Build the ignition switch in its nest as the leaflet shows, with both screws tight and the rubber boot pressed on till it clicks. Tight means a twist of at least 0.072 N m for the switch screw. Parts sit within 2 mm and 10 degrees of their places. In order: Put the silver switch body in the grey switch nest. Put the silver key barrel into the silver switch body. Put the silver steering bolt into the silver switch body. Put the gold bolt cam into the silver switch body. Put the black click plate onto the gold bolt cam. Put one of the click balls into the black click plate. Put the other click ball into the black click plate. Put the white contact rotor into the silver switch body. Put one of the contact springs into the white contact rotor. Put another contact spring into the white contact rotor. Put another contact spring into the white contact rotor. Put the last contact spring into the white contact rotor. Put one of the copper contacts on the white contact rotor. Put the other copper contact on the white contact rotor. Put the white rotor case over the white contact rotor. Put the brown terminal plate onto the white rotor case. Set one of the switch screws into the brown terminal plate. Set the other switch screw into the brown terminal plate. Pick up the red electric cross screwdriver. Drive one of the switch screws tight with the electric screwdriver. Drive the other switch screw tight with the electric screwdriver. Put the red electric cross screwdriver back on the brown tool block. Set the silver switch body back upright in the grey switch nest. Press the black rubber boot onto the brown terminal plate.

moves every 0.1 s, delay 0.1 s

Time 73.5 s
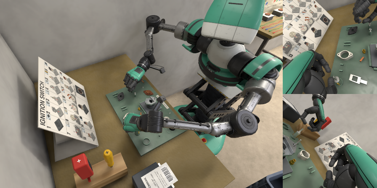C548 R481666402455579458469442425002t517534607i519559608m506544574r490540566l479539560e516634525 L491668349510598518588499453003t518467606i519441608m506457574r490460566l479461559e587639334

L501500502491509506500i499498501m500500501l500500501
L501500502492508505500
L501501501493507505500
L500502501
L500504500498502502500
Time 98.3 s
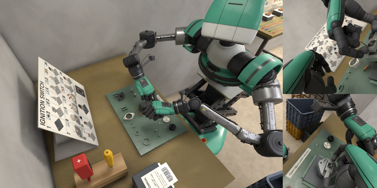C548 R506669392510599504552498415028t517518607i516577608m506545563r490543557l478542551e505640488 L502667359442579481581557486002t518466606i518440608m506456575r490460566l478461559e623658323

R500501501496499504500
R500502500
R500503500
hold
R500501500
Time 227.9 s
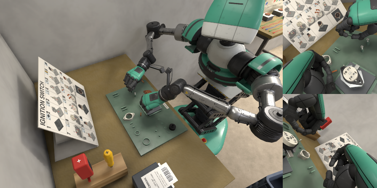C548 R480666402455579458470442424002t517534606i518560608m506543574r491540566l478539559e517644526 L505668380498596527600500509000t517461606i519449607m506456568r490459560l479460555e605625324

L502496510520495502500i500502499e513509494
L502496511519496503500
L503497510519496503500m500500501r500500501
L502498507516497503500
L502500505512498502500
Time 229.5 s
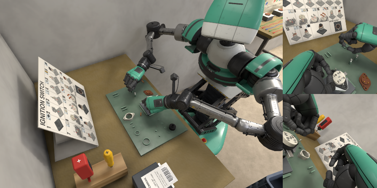C548 R480666402455579458470442424002t517534606i518560608m506543574r491540566l478539559e517644526 L508668382490582556599500517000t517462606i519444607m506457573r490460565l478460557e613632320

L509511471482503497500e505491499
L509511471481504497500e505490499
L509511472481504497500l501501501
L509511472482503498500
L508509477484503498500
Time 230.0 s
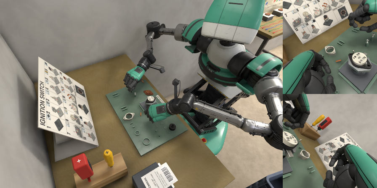C548 R481666402455579458470442424002t517534606i518560608m506543574r491540566l478539559e517644526 L512674366497596528599500511000t517464606i518443607m507457574r490460566l478460559e616628320

L506508482486503499500
L503510489
L502513494497500499500
L502510497
hold
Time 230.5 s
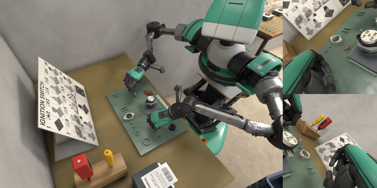C548 R481666402455579458470442424002t517534606i518560608m506543574r491540566l478539559e517644526 L514680359499599513600500508000t517464606i518443607m507457574r490460566l479461559e617629320

hold
hold
L500500501497500500500
L500500501494500500500
L500500502491499499500
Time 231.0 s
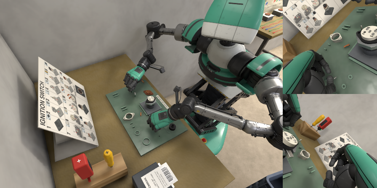C548 R481666402455579458470442424002t517534606i518560608m506543574r491540566l478539559e517644526 L515681359500600509600500508000t517464606i518443607m507457574r490460566l479461559e617629320

L500500502488498498500
L500501503484498497500e481490506
L500502503482498497500
L500502503481498497500
L500502503481498496500
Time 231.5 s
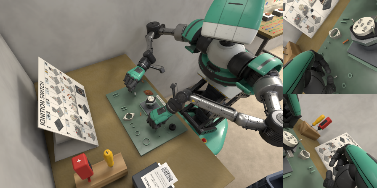C548 R480666402455579458470442424002t517534606i518560608m506543574r491540566l478539559e517645526 L515682359504598483599498512000t517464606i518443607m507457574r490460566l479461559e608625322

L499501502481498496500
L499502502481498496500e475488513
L500502502481498496500
L500502503482498496500
L500502503483498496500
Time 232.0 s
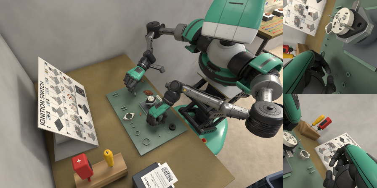C548 R481666402455579458470442424002t517534606i518560608m506543574r491540566l478539559e517644526 L515682359512587453598496517000t517464606i518443607m507457574r490460566l479461559e596620329

L499501502485498497500
L500503501490498498500
L500505500494499499500
L501504500
hold
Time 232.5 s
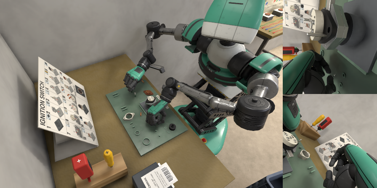C548 R481666402455579458470442424002t517534606i518560608m506543574r491540566l478539559e517644526 L515683359516578440598496520000t517464606i518443607m507457574r490460566l479461559e589620334

hold
hold
L500502500
L500504500
L500504500
L500502500
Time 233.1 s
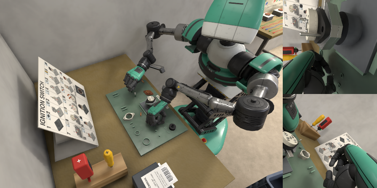C548 R480666402455579458470442424002t517534606i518560608m506543574r491540566l478539559e517644526 L515685359516578440598496520000t517464606i518443607m507457574r490460566l479461559e589620334

L501502500
L501502500
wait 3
L500501500
hold
L500501501i500499501
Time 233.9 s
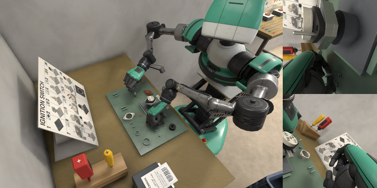C548 R481666402455579458470442424002t517534606i518560608m506543574r491540566l478539559e517644526 L515686359516578440598496520000t517464606i519443607m507457574r490460566l479461559e589621334

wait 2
Lt500496501i500504501
hold
L500501500t500496500i500505500
Lt500496500i500505499
Lt501499499i501503499
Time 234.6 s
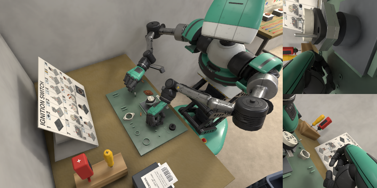C548 R480666402455579458470442424002t517534606i518560608m506543574r491540566l478539559e517644526 L514685359516578440598496520000t517460607i519446609m507457574r490460566l479461559e588621334

Lt501498498i501504498m500500497r500500498l500500498
Lr500500497
Lm500500497r500500497l501500497
Lt500497499m500500497r500500497
Lm500500497r500500497l500499498
